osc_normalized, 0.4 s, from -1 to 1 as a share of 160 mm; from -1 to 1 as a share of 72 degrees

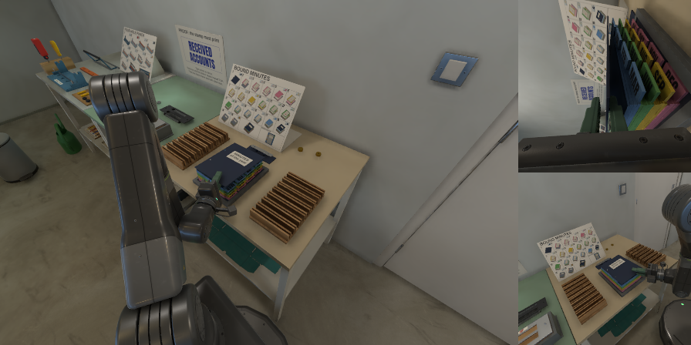R 392 -348 875, 59 -81 -6, -12 -1 -99, 12. Base. Head -44 45. Camera -110 -58 1463, 50 -49 -71, -70 -72 0

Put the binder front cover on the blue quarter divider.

[-0.042, 0.028, 0.001, 0.000, 0.000, 0.000, 0.78, 0.000, 0.000, 0.000, 0.000, 0.000]
